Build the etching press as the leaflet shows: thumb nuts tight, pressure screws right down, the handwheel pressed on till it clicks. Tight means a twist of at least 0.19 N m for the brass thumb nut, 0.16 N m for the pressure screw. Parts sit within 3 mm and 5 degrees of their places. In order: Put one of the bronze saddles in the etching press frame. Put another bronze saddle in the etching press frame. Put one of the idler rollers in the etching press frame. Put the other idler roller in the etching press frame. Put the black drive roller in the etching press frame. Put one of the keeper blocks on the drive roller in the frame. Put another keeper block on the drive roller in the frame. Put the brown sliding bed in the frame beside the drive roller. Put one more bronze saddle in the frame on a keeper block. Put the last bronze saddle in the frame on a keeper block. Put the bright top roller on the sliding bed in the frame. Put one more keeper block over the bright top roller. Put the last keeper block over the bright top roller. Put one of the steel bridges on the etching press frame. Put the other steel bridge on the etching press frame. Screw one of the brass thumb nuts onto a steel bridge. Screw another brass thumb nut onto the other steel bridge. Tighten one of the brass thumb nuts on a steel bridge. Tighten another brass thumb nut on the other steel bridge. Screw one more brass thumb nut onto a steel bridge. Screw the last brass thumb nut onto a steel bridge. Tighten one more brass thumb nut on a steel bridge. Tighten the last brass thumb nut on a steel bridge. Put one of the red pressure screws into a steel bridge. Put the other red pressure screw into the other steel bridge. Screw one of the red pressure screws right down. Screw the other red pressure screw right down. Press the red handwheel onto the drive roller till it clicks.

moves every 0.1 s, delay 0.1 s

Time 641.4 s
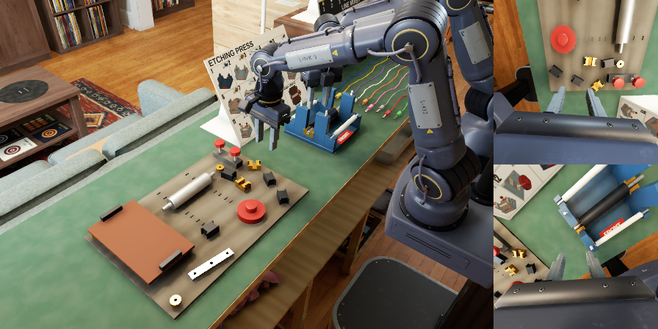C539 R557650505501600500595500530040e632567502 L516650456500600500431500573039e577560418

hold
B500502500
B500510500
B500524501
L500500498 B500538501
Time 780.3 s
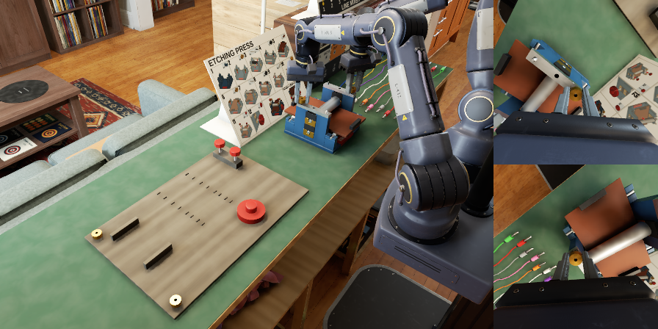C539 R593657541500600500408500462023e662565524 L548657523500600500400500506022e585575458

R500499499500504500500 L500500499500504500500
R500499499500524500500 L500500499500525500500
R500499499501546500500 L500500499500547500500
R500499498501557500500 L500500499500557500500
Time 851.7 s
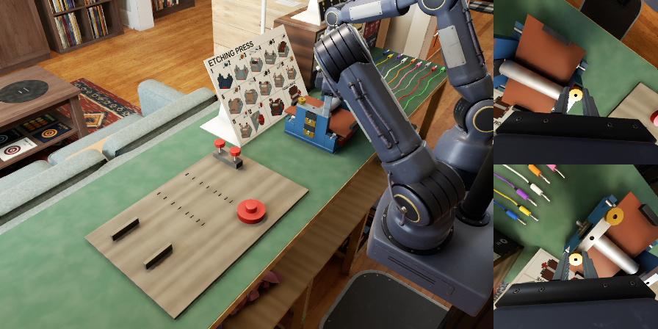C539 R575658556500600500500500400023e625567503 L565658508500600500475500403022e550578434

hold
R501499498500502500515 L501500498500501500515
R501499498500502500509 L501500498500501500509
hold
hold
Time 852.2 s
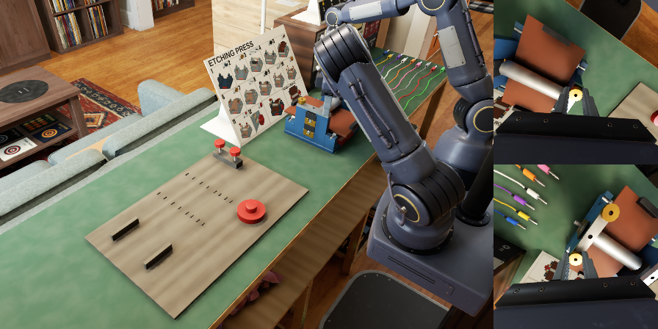C539 R575658556500600500497500400025e625567503 L565658508500600500475500403022e550578434

hold
R500499499
L500499500
hold
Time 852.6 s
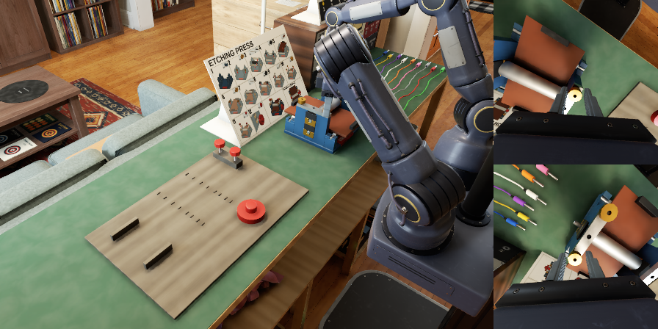C539 R575658555500600500496500400038e625567503 L566658508500600500474500403031e550578434

R501500499500500500504
hold
R500498499 L500498499
R500489499500498500500 L500489498
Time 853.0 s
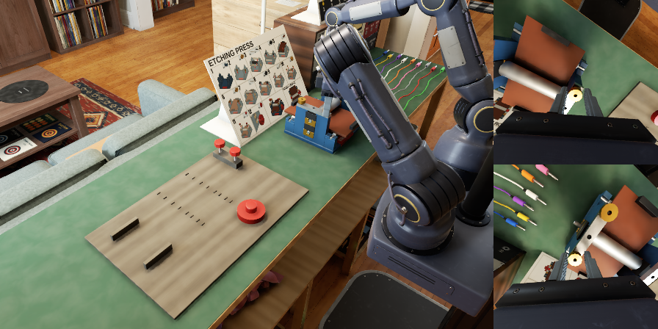C539 R575658555500600500496500400032e625567503 L566658508500600500474500403031e550578434

R498481498500494500516 L498481495
R494484497501481500500 L489481484
R489493495500469500500 L479486474
R487498494500463500500 L477490473
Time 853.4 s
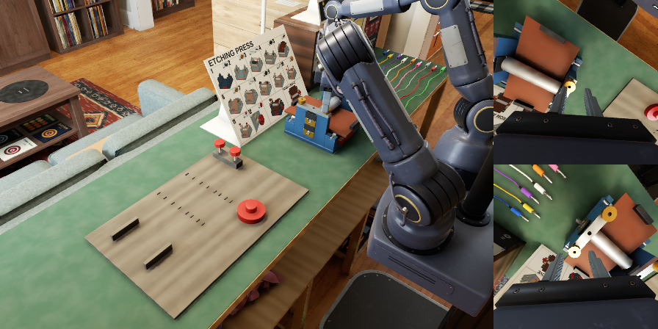C539 R572652555500600500522500402048e626567504 L561651502500600500474500403031e549574427

R487498494500461500500 L482493478
R487497494500460500500 L491496487
R487498494500460500500
R487498494500460500500
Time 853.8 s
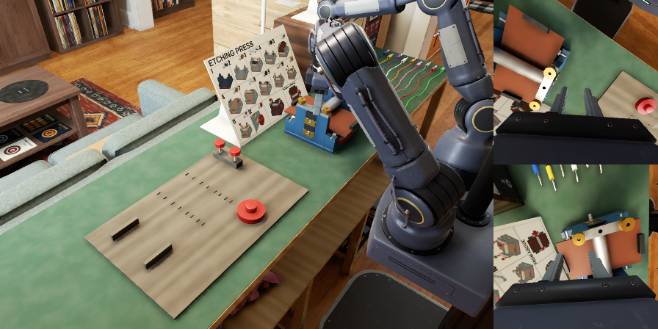C539 R566652552500600500573500432048e625569507 L556649496500600500474500404031e548572420

R488497494500462500500
R487497495500462500500
R487498494500461500500
R487498494500460500500
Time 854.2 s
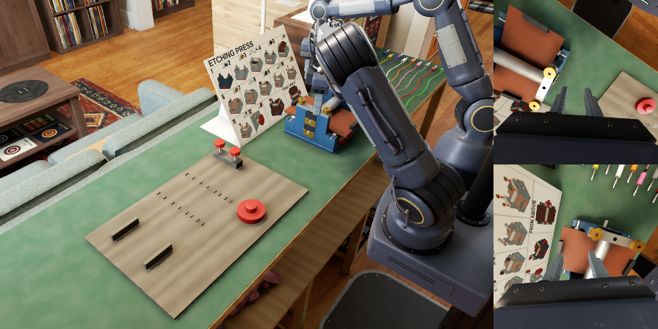C539 R560651550501600500598499483048e624571509 L556649497500600500474500403031e548572420

R487497494500461501500
R487497494500460501500
R487497494500460500500
R487498494500461500500
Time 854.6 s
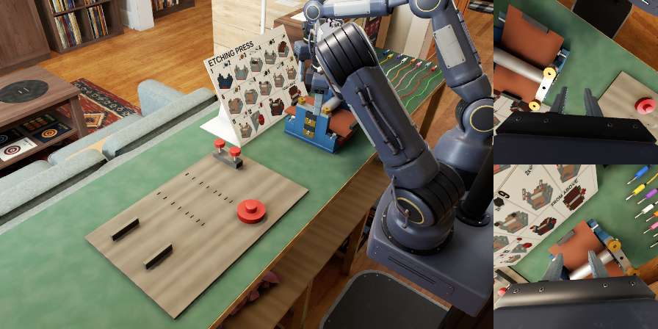C539 R555650548500600500592500540048e622573512 L556649497500600500474500403031e548572421

R487498494500461500500
R488498495500461500500
R488497494500462500500
R490498495500468500500
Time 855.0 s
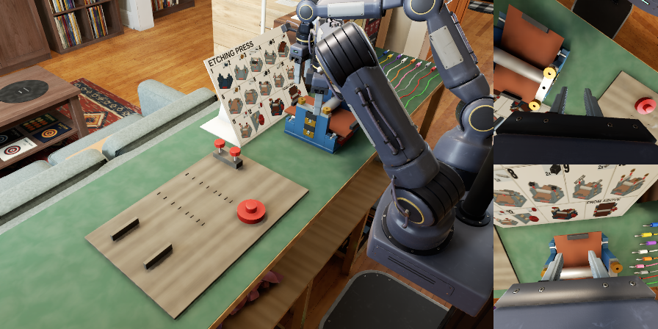C539 R549649546500600500554500584048e619577514 L556649497500600500474500403031e548572421

R492498496500476501500
R496499497500487500500
hold
hold
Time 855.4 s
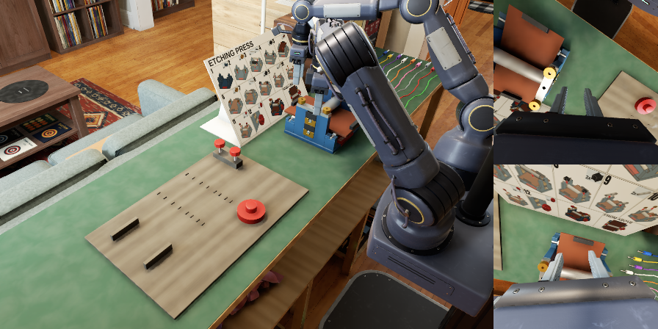C539 R546649545500600500533500594048e618578515 L556649497500600500474500403031e548572421

hold
hold
R501499500
L501499500
R502499500
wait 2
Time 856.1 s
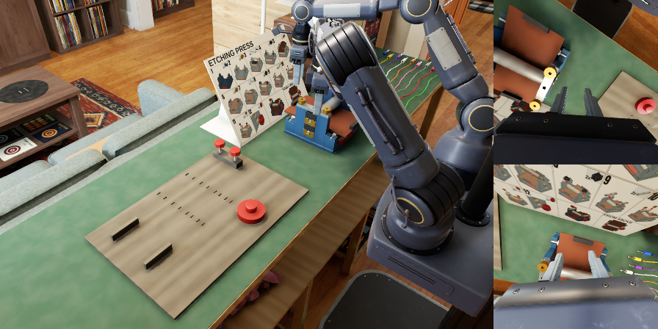C539 R547649545500600500534500594048e618578515 L556649497500600500474500403031e548572421

hold
B500503500
B500510500
B500522500
B499533501
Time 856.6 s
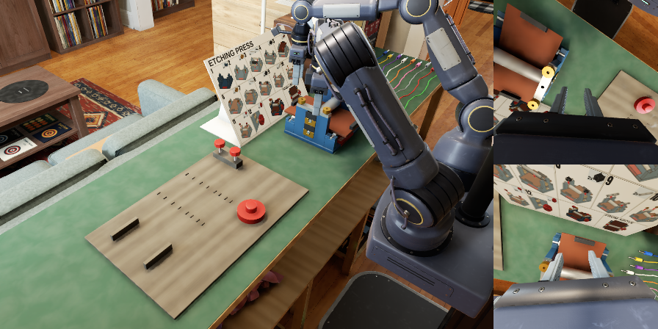C539 R544649542500600500534500594048e615578511 L554649494500600500474500403031e546572417

B499543501
B499552501
B500560501
B499564501
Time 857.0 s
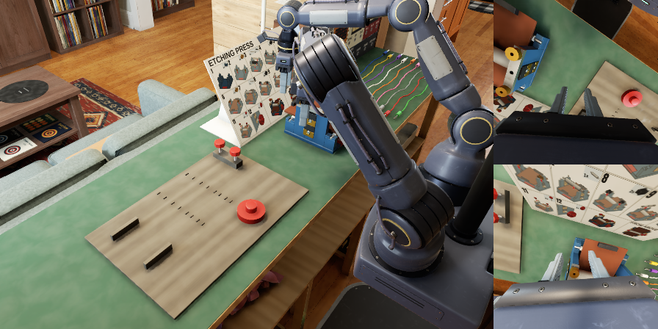C539 R530649525500600500534500594048e601578495 L539649477500600500474500403031e532572400

B499567501
B499567502
B499566502
L501500499 B499561501
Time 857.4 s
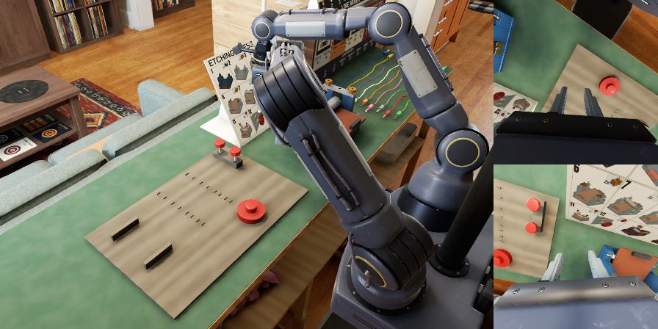C539 R511649502500600500533500594048e583578472 L521649454500600500475500403031e514572378

B499554501
B499546501
B500538501
B500527501
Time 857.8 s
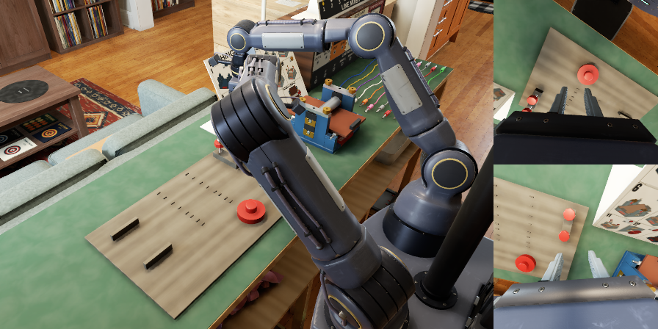C539 R498649486501600500533500594048e570578457 L508649438500600500475500403031e502572362

B500516500
hold
hold
hold
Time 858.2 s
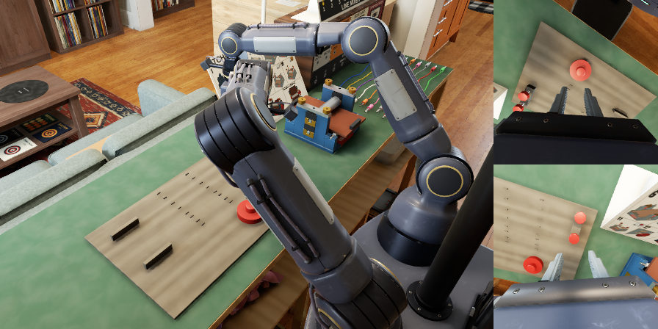C539 R496649483500600500533500594048e568578454 L506649435500600500475500403031e499572359

hold
hold
hold
hold
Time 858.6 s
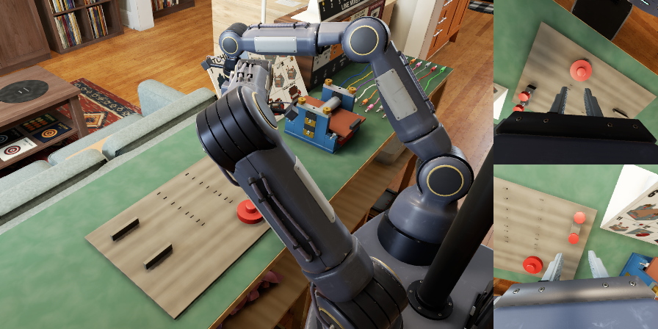C539 R496649483500600500533500594048e568578453 L506649435500600500475500403031e499572359

R500509499500499500500
R499521498
R499532497500498500500
R498535496500497501500
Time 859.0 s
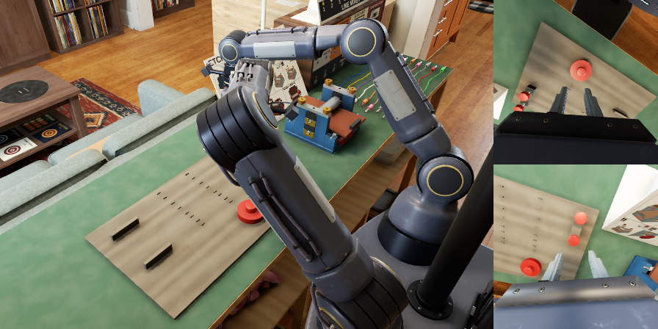C539 R495657483500600500531500595048e566580455 L506649435500600500475500403031e499572359

R498531496
R499523497500498500500
R500511499
R501503499
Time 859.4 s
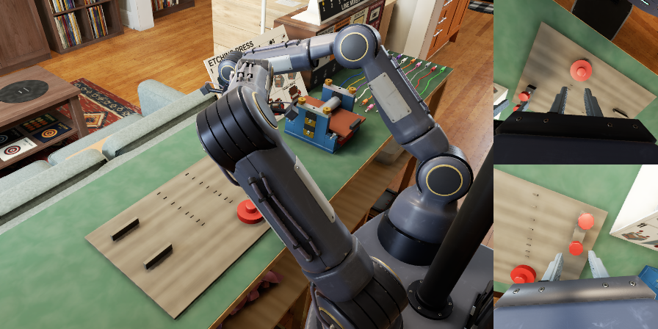C539 R495668482500600500528500596048e564583456 L506649435500600500475500403031e499572359

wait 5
R500499499
hold
R500499499
hold
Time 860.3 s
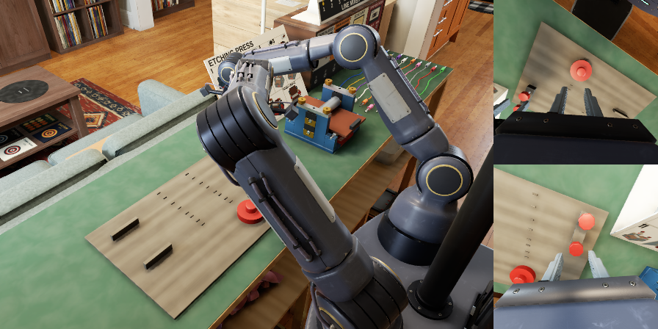C539 R494667482500600500528500596048e564583456 L506649435500600500475500403031e499572359

hold
R501508500500502500497
R501516500500503500500
R501519500500502500507
R501516500
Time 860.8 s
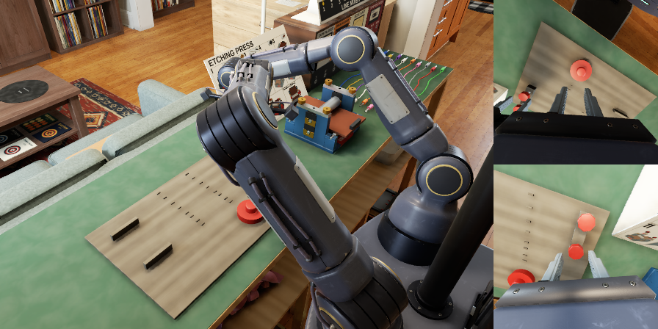C539 R494673482500600499531500595045e562585457 L506649435500600500475500403031e499572359

R501514499
R501513499
R501508499
hold
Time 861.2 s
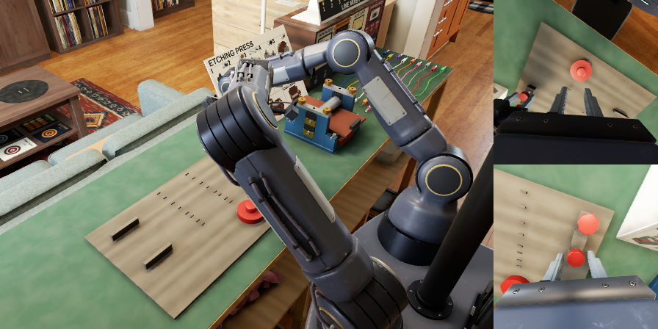C539 R494679482500600500531500595045e561587457 L506649435500600500475500403031e499572359

hold
R500499499501501500460
R500499499501501500460
R500499499500500500460
hold
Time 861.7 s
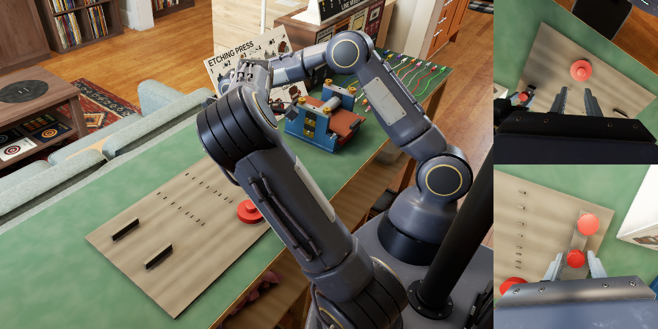C539 R494679482500600500532499595039e561587457 L506649435500600500475500403031e499572359

R501499499500500501467
hold
R501499500500500500500
hold
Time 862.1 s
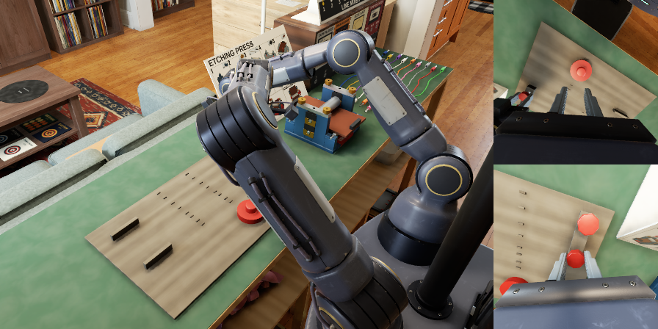C539 R494678482500600500532500595032e561586457 L506649435500600500475500403031e499572359

hold
hold
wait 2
R501488499 L491499498500490500517
R501476499 L481499496500479500500
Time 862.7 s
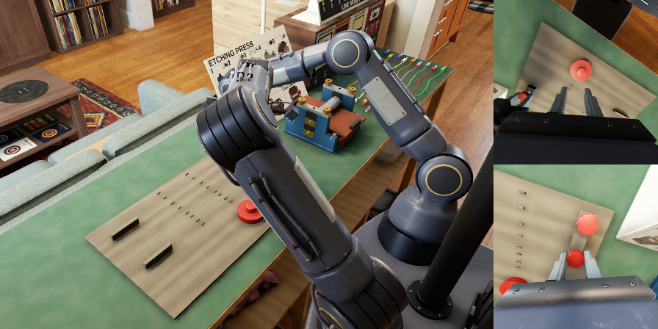C539 R494678482500600500532500595032e562586457 L506649435500600500476500403031e499572359

R500468499 L473499494500470500500
R500465499 L467499493500465500500
R501459499 L466499493500463500500
R501451499 L465499493500461501500
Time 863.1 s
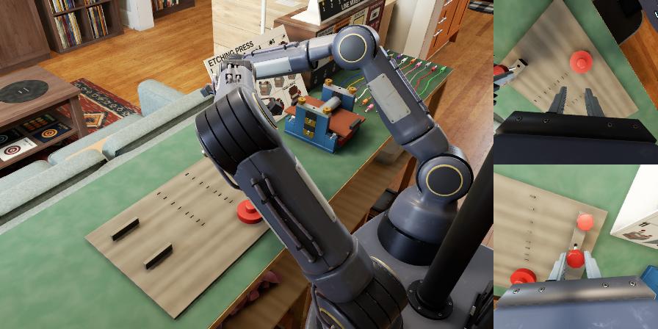C539 R494664482500600500532500595032e565581455 L493649433500600500522500403048e499572356

R501449499 L466499493500462501500
R501449500 L465499493500462500500
R501459499 L466499494500463500500
R501469499 L465499494500462500500
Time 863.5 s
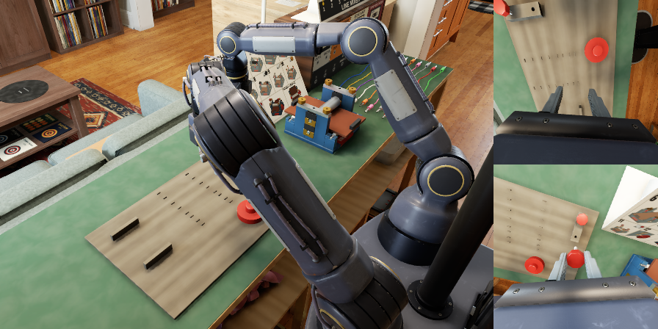C539 R494643482500600500532500595032e567577452 L478649430500600500572500430048e498572356

R501484499 L466499493500463501500
L466499493500463501500
L466499494500462500500
L465499494500462500500
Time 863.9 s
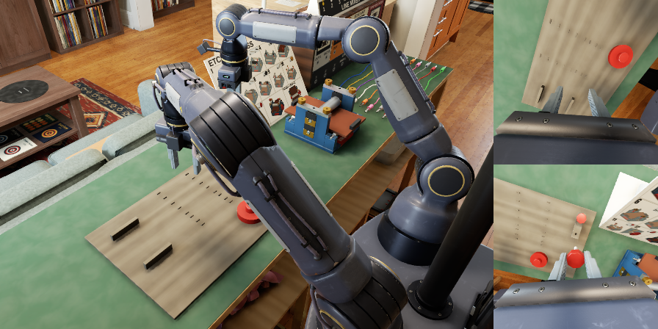C539 R494637482500600500532500595032e567577451 L463649428500600500598500479048e496575359

L465499493500462500500
L467499493500463501500
L473499494500469501500
L480499496500477501500
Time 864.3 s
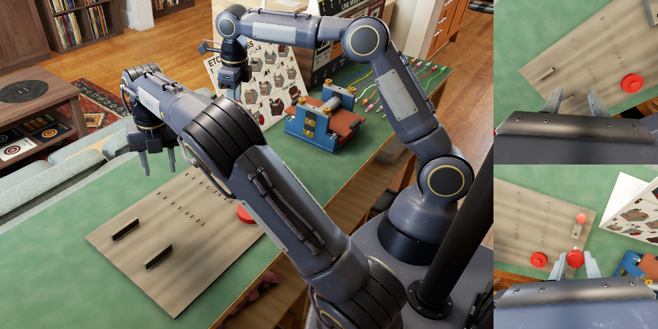C539 R494638482500600500532500595032e567577451 L448648425500600500594500533048e493579362

L489499498500487500500
hold
hold
hold
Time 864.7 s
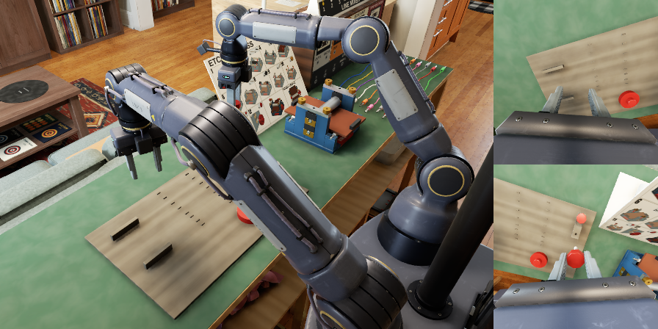C539 R494638482500600500532500595032e567577451 L443648424500600500587500549048e492580363

hold
R501499500
B500494500
B500484500
B500472500
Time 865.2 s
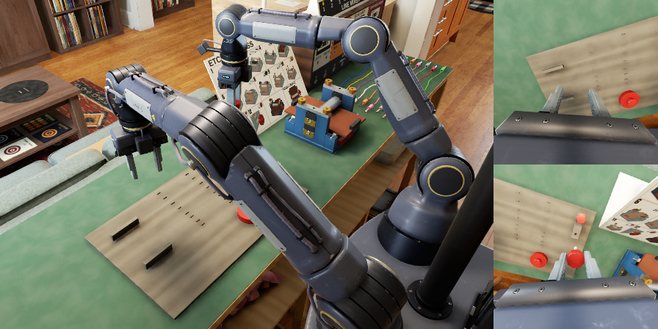C539 R495637483500600500532500595032e569577454 L444649425501600500588500548048e494580365

B500460499
B500451499
B500443499
B500438499
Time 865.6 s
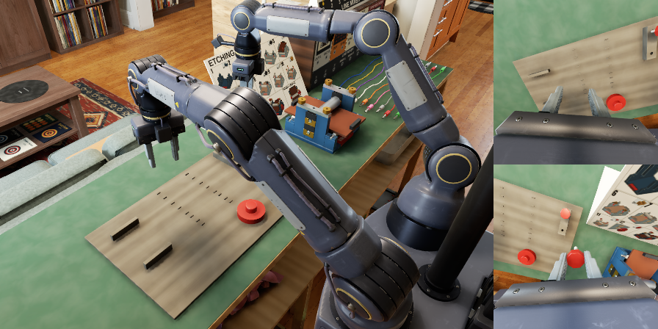C539 R507637497500600500532500595032e582577469 L456648440500600500588500548048e507580381

B501434499
B501435499
B500435500
B500437500
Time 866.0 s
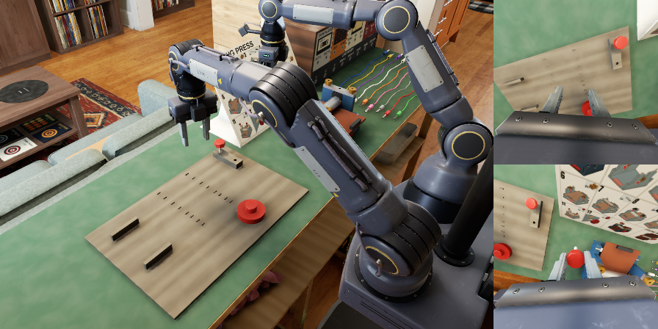C539 R525638519500600500532500595032e599577491 L474648462500600500588500548048e524580403

B500442499
B500449499
B500460499
B500469499
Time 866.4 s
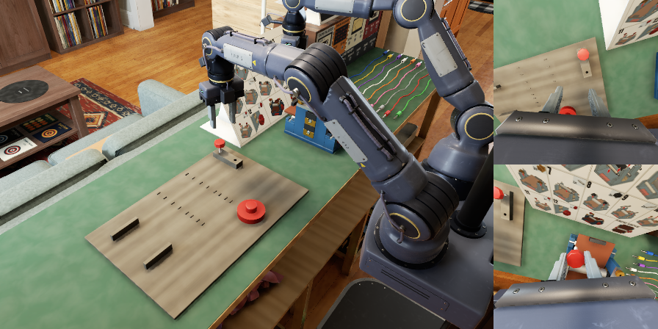C539 R540638538500600500532500595032e614577508 L489648480500600499588500548048e538580420

B500482500
B500493500
hold
L500500498
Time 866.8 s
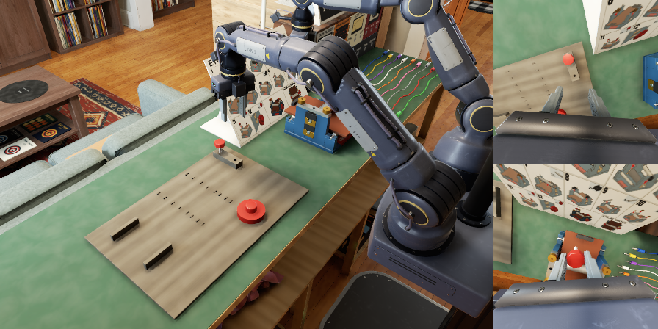C539 R545638543500600500532500595032e617577511 L493648485500600499588500547048e541580424

hold
hold
hold
hold
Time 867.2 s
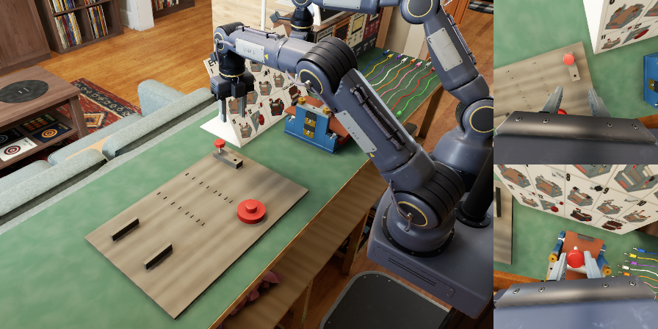C539 R545637543500600500532500595032e617577511 L493649485500600500588500547048e541580424

L492507505
L483516512500499500500
L477529516500498500500
L478536515
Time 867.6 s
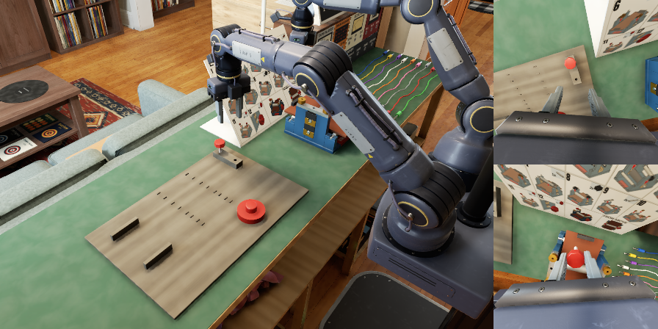C539 R545637542500600500532500595032e617577511 L488653489500600500588500548048e537589430

L485535509501499501500
L494527504501499501500
L499516501
L501505500
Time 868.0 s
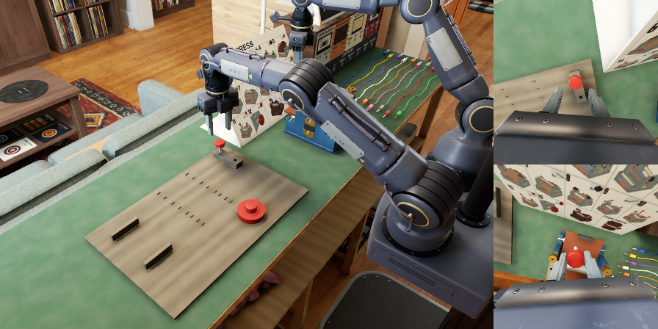C539 R545637542500600500532500595032e617577511 L482667492500600500587500550048e534596434

hold
hold
L501499499
L501501499500500500496
L501508499500502500500
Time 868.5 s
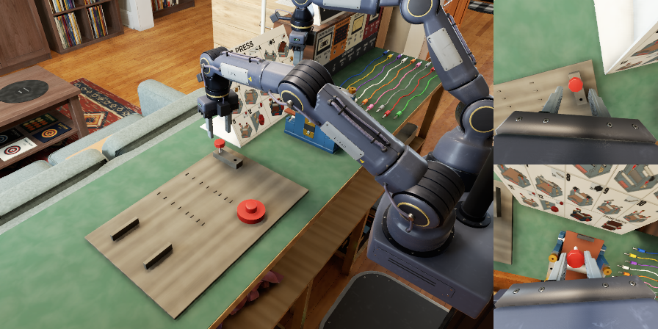C539 R545637542500600500532500595032e617577511 L482668492500600500587500550048e534597434

L501515499500504500500
L501517499500503500506
L501515499
L501515499
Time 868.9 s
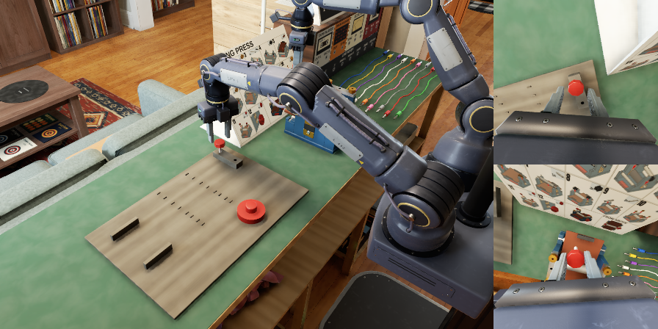C539 R544637542500600500532500595032e617577511 L482674492500600500588500547044e533599434

L501514499
hold
L501501500
L501499500
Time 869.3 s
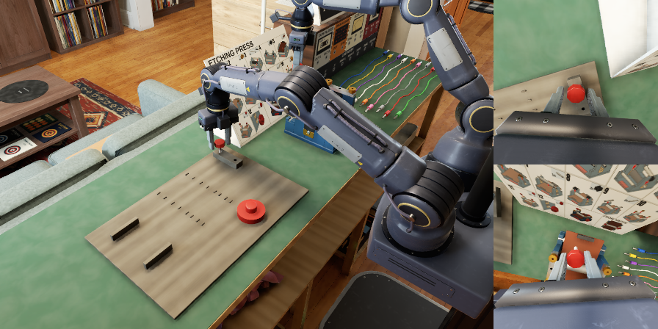C539 R545637542500600500532500595032e617577511 L482679492500600500588500547044e532600435

L501499499500500500460
L501499499500500500460
L501499499500500500460
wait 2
L501499499500500500467
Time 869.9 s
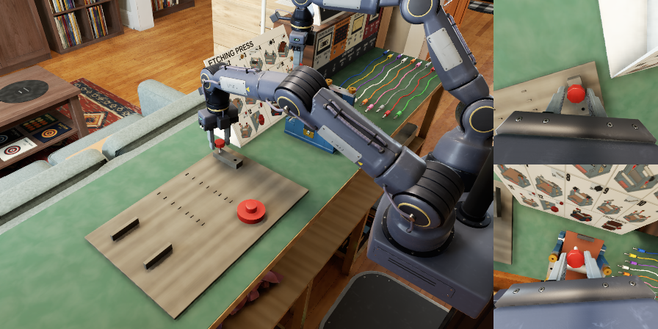C539 R545637542500600500532500595032e617577511 L482679492500600500588500547032e532600435

hold
hold
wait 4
R509499500500489500500 L501488500
R518499501500477500500 L501475500
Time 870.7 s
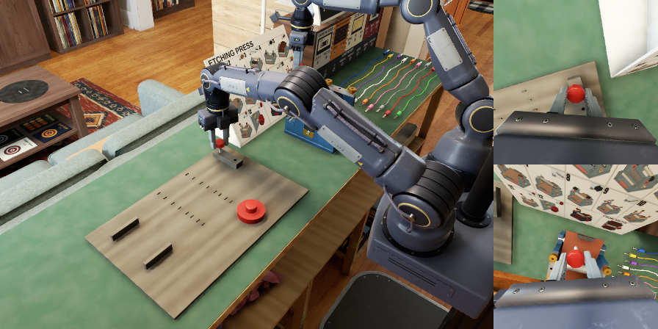C539 R545638543500600500527500596032e618576512 L482677492501600500588500547031e533600435

R526499501500468500500 L502465499
R529499501500463500500 L504463498
R530499501500460500500 L506456496
R530499502500460500500 L509452496500497500500
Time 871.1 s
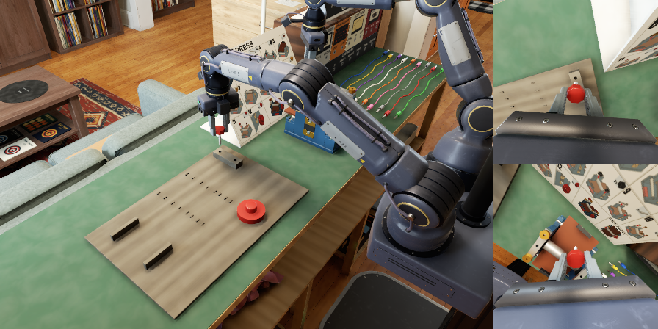C539 R557638543500600500475500597032e630571514 L483661492500600500588500547031e535594433

R531499502500460500500 L517455499500488500500
R530499502500461500500 L527464503500477500500
R530499501500461500500 L533478507500469500500
R530499501500460500500 L536489509500465500500
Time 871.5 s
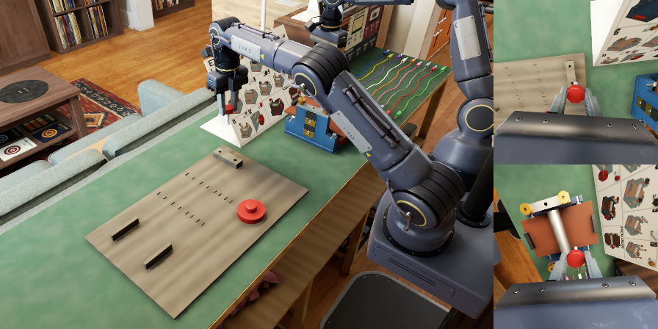C539 R570638544500600500425500566032e642567515 L493646493500600500570500571031e542584431

R530499501500460500500 L537495510500463500500
R529499501500461500500 L536495510500463500500
R524499501500467500500 L536494511500463500500
R518499501500475499500 L536494510500462500500
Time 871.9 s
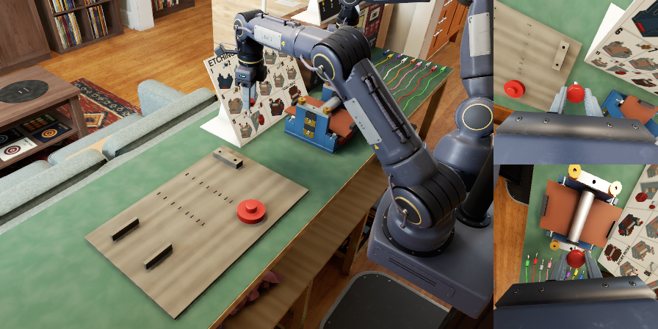C539 R582637545499600500401499516032e653565515 L509644498500600500523500597032e551576432

R510499500500486499500 L536495510500462500500
R504499499 L537495510501462500500
L537494511501462500500
L536494510500462500500
